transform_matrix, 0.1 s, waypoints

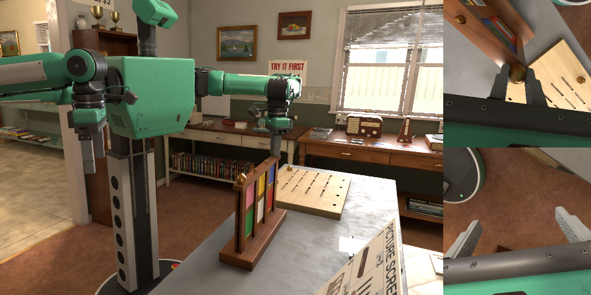R 437 -411 321, 0 0 -100, 82 -58 0, 110. L 553 157 254, 0 0 -100, -80 61 0, 24. Base. Camera 1106 -704 527, -66 71 -25, 73 68 1
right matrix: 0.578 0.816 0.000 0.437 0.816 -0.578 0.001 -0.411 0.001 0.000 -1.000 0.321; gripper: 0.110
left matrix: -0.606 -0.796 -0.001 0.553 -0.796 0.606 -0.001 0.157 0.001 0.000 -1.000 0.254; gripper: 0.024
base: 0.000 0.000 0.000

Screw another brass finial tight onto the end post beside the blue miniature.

right matrix: 0.575 0.818 -0.002 0.436 0.818 -0.575 0.002 -0.411 0.000 -0.003 -1.000 0.320
left matrix: -0.979 -0.205 -0.001 0.552 -0.205 0.979 -0.001 0.158 0.001 -0.001 -1.000 0.254; gripper: 0.000
